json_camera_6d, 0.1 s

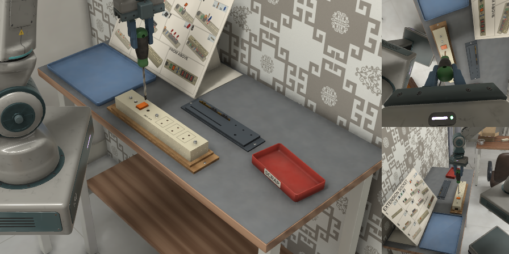R -119 -210 1447, 2 80 60, 87 -31 39, 31. Base. Camera 951, -1 -80 -60
{"arm": {"position": [-0.119, -0.210, 1.447], "rotation": [-0.497, -0.511, 0.702, 0.867, -0.309, 0.390], "gripper": 0.031}, "base": [0.000, 0.000, 0.000]}

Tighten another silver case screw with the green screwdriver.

{"arm": {"position": [-0.107, -0.201, 1.435], "rotation": [-0.846, -0.312, 0.432, 0.532, -0.514, 0.672], "gripper": 0.022}, "base": [0.000, 0.000, 0.000]}
